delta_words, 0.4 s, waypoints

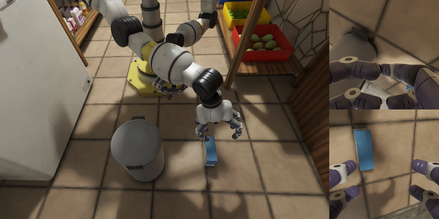R 242 747 376, 32 94 -12, 94 -33 -7, 107, tips 29 -67 235, 29 66 234, -29 66 234, -29 -67 234. L -13 802 668, -13 81 -57, 89 35 30, 0, tips 0 0 234, 29 -18 173, -29 -18 173, -29 18 173. Camera 1072, -4 82 58, 100 5 0

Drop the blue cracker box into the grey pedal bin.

R down 98 away 1 tipaway 0 close 1t500500500i500500500m500500500r500500500 L down 98 away 1 tipaway 0t500500500i500499501m500500500r500500500
